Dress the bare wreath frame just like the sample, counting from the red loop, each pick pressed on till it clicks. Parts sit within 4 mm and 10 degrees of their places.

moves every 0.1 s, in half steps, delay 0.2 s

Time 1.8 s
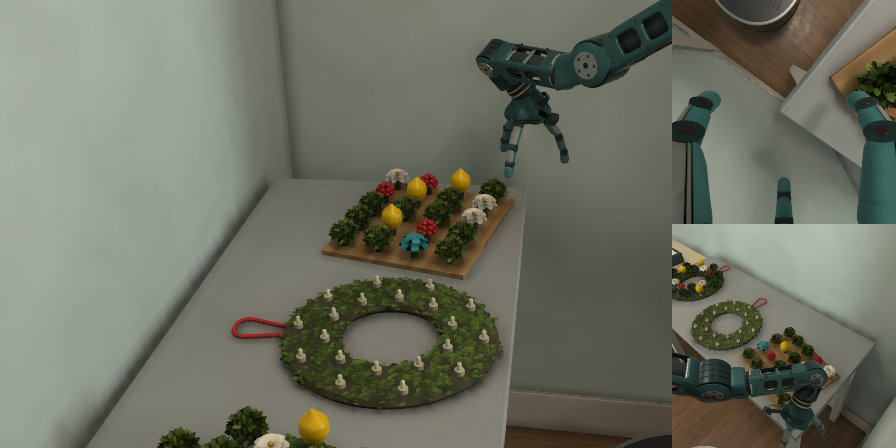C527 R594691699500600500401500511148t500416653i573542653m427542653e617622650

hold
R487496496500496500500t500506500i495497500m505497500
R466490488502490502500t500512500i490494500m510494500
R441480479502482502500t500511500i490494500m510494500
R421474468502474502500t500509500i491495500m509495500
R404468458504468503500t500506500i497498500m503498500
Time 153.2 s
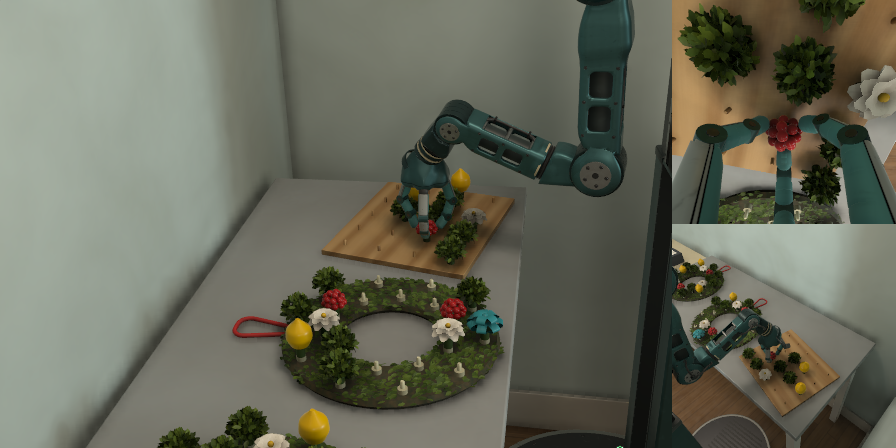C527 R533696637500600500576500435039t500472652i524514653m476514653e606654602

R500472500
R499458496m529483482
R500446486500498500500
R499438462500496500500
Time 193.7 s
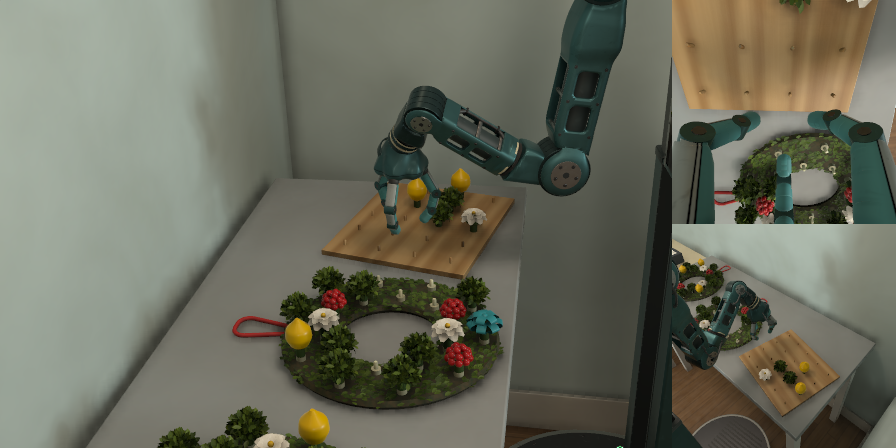C527 R522681619500600499558500419062t500461652i534519652m466519652e591654604

R552502590502496500500
R547504585
R542508577
R534508562
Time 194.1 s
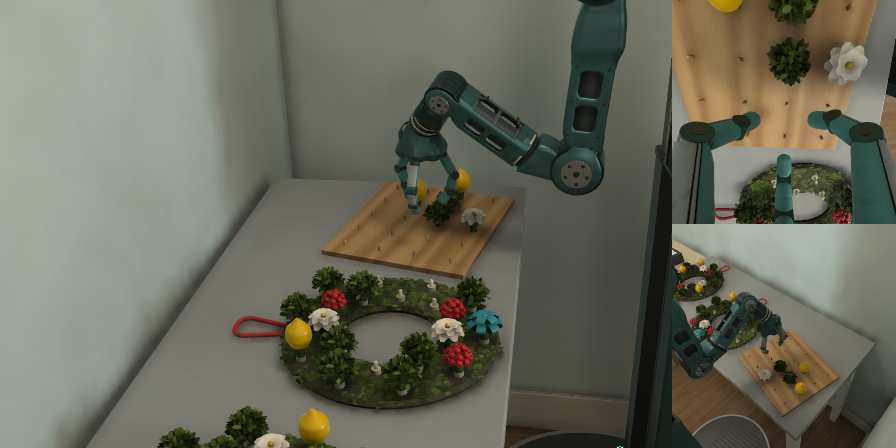C527 R532682639500600499560500420062t500461652i534519652m466519652e598654605

R526508545500498500500
R515506524
R505502509
hold
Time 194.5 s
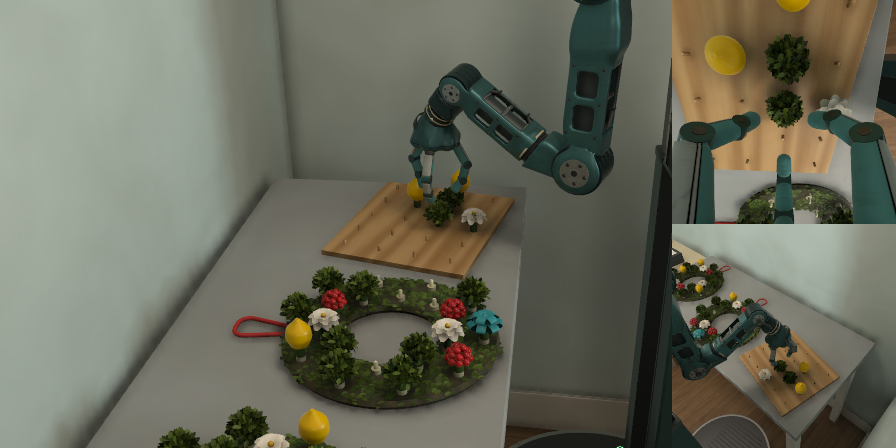C527 R540683652500600499561500421062t500461652i534519652m466519652e600654605

hold
hold
hold
R500518500
R500536500
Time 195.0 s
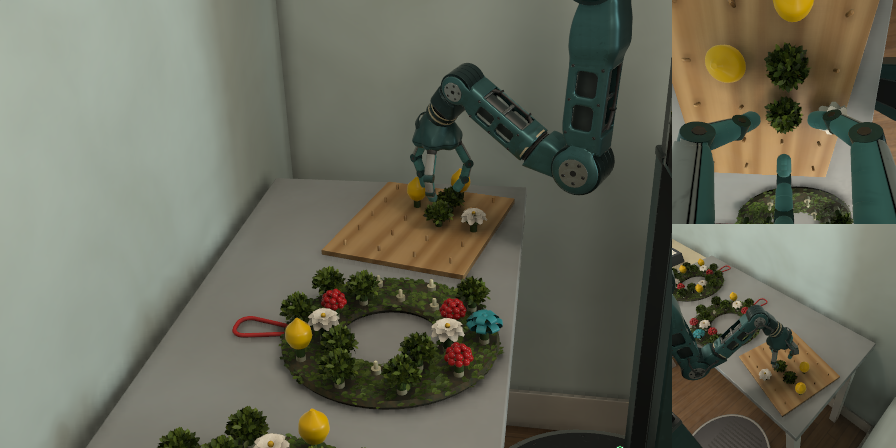C527 R540683653500600500561500421062t500461652i534519652m466519652e600654605

R502548498
R502550498
R500542500
R500530500
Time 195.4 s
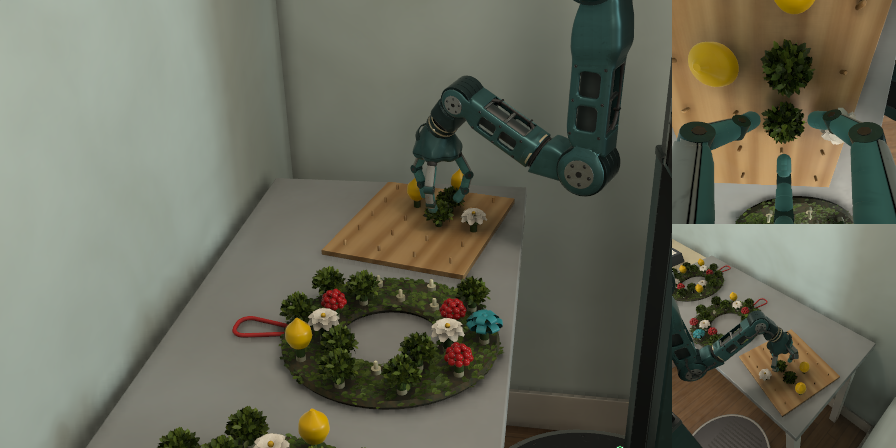C527 R541691653500600499561500421062t500461652i534519652m466519652e602654603

R500514500
hold
hold
hold
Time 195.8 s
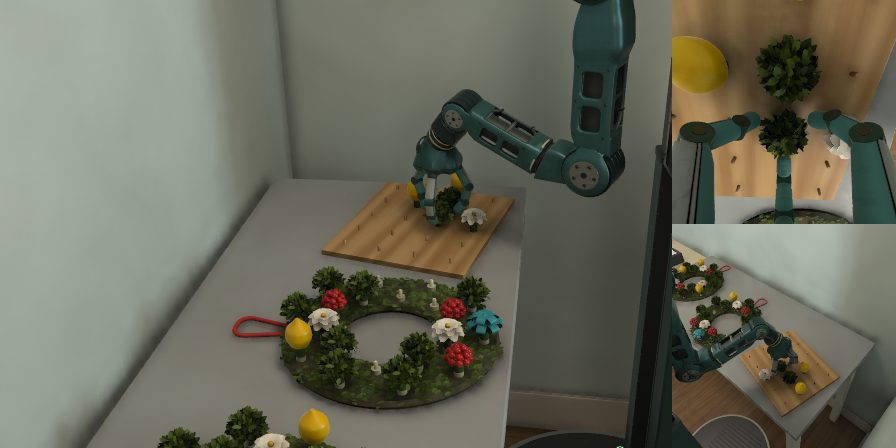C527 R541696653500600500561500421062t500461652i534519652m466519652e604654602

hold
Rt500504500i496498500m504498500
hold
Ri496498500m504498500
Rt500499500i500500501m500500501
Rt500509498i488493496m512493496
Rt500519494i476486490m524486490
Rt500526490i468482483m532482483
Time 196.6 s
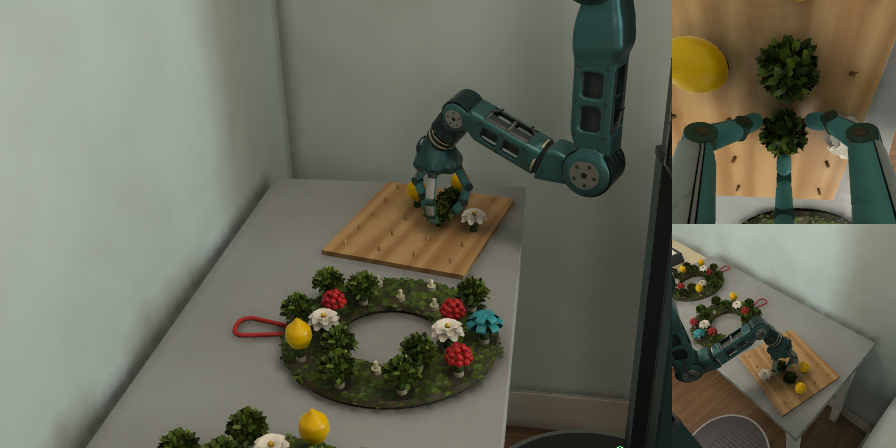C527 R541696653500600500561500421056t500464652i531518653m469518653e604654602

hold
R500494500
R500482500
R498466498
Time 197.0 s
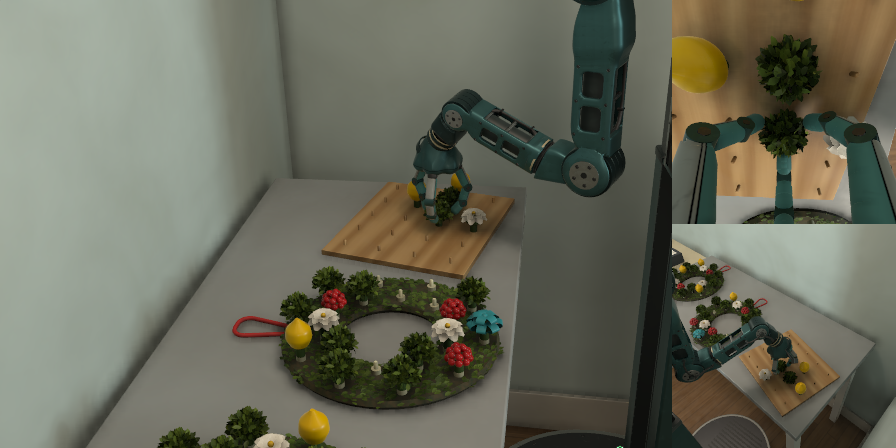C527 R541696653500600500561500421051t500466652i529517652m471517652e604654602

R498454496
R498446482500498500500
R495436462500494500500
R492438439500492500500
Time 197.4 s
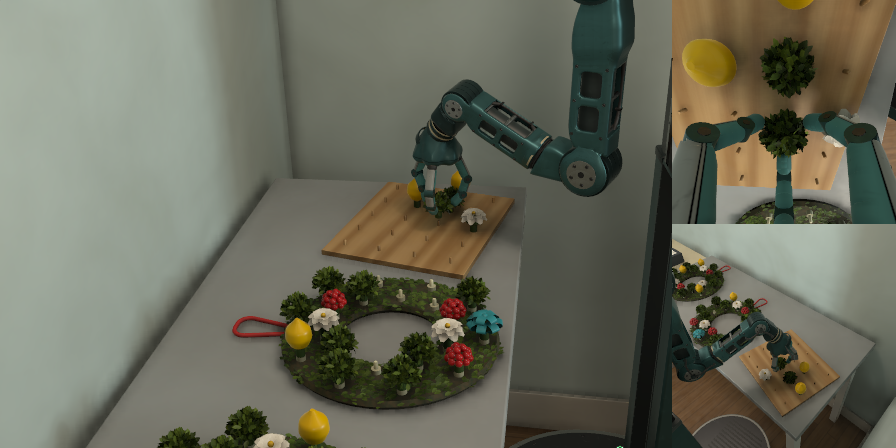C527 R540690653500600500561500421051t500466651i529517652m471517652e602654603

R490450419500490498500
R488466403500486498500
R487480397500486500500
R488490395498486500500
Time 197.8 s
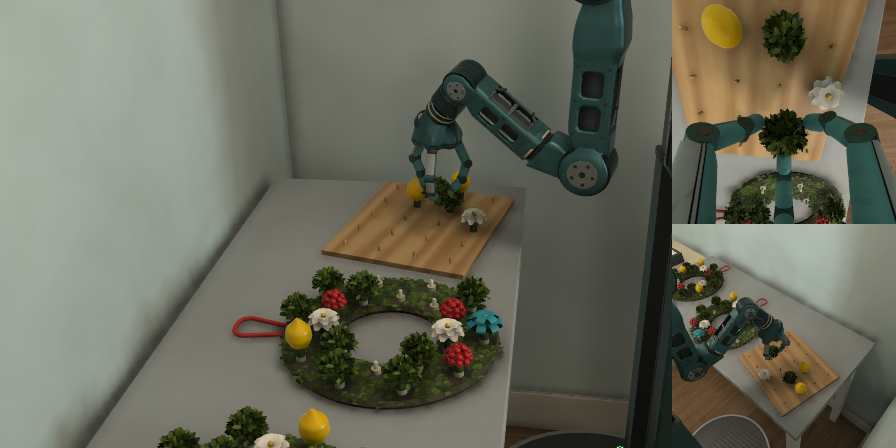C527 R539678641500600500565500424051t500466651i529517652m471517652e602654604

R488496395498486500500
R486500395498486498500
R484502395498486498500
R484502395498484500500
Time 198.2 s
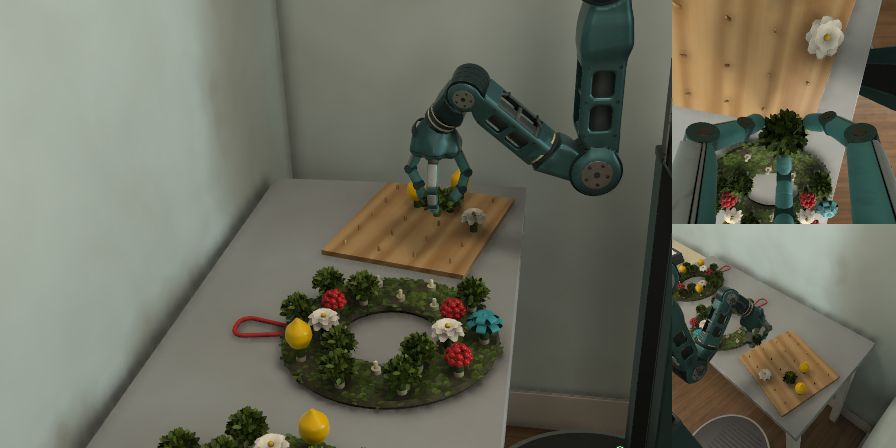C527 R536675619499600501573501432051t500466651i529517652m471517652e604654604

R484500395498484500500
R486500395498486500500
R487500399498488500500
R489500413498488500500
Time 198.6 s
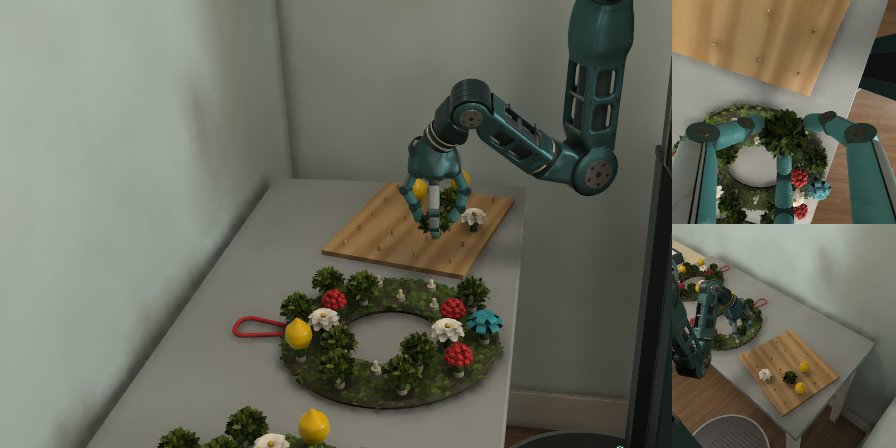C527 R533675597500600501580501440051t500466651i529517652m471517652e599654604

R491500429498490498500
R493500444498492498500
R495500458500494500500
R497500474500496500500
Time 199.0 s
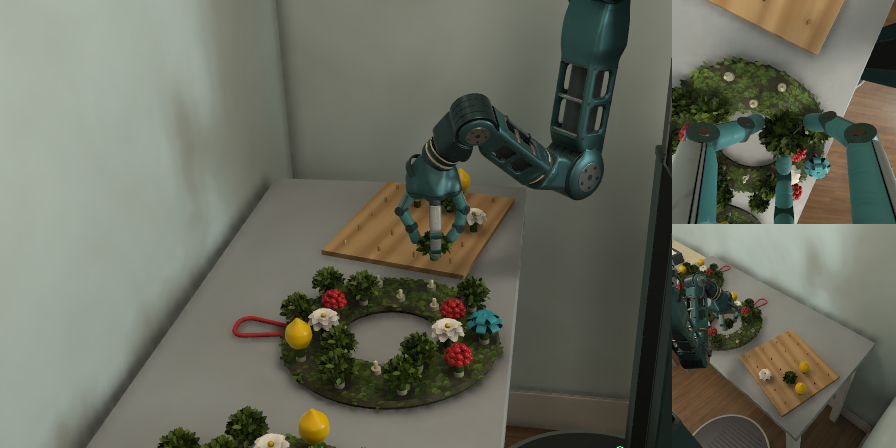C527 R531675577500600500585500447051t500466651i529517652m471517652e591654597

hold
hold
R500500500498500500500
hold
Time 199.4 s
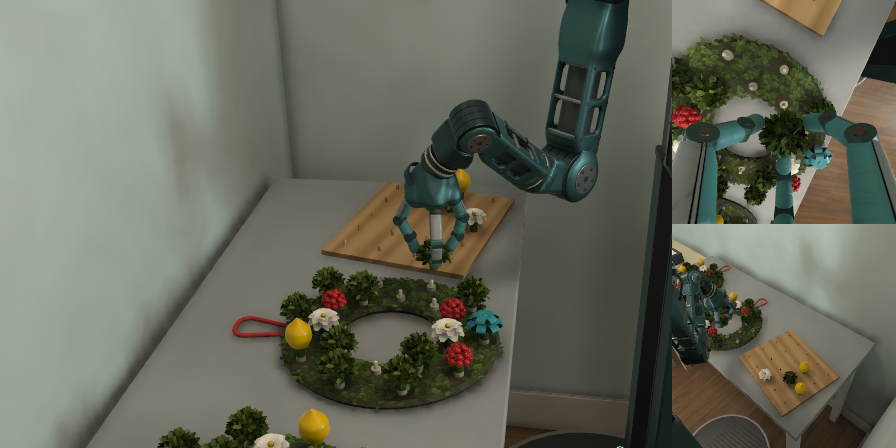C527 R530675572500600500586500449051t500466651i529517652m471517652e590653596

hold
R500520502
R500540500
R500554500
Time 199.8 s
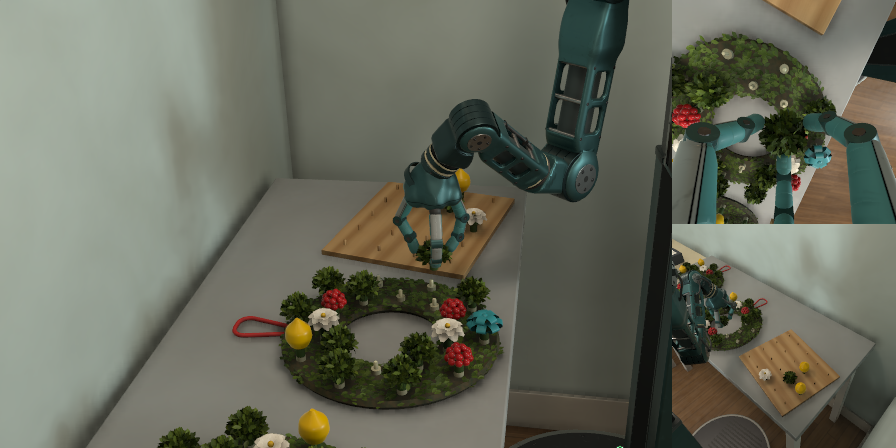C527 R530675572500600500586500449051t500466651i529517652m471517652e590653596

R500556500
R500548500
R500536500
R500526500
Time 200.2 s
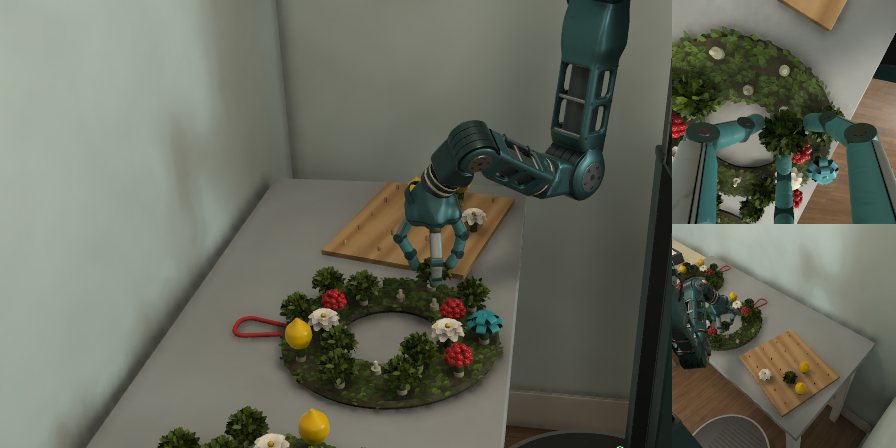C527 R530685572500600500586500449051t500466651i529517652m471517652e594654599

R500520500
hold
hold
R500500500
